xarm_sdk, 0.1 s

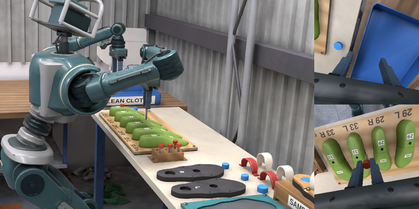R 327 -130 139, -1 0 -100, 9 100 0, 17. L 400 390 170, 1 0 -100, 0 100 0, 60. Base. Camera -489 -1890 633, 43 87 -24, 90 -43 5
right.set_servo_cartesian([326.6, -130.0, 139.3, -179.8, -0.4, 174.6])
right.set_gripper_position(128)
left.set_servo_cartesian([400.2, 390.0, 169.6, 179.9, 0.5, -179.8])
left.set_gripper_position(465)
base.move(0.0, 0.0, 0.0)

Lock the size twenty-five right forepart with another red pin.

right.set_servo_cartesian([329.6, -74.3, 139.4, -179.8, -0.3, 174.6])
right.set_gripper_position(0)
left.set_servo_cartesian([400.0, 389.7, 170.2, 180.0, 0.5, -179.8])
base.move(0.0, -0.1, 0.0)
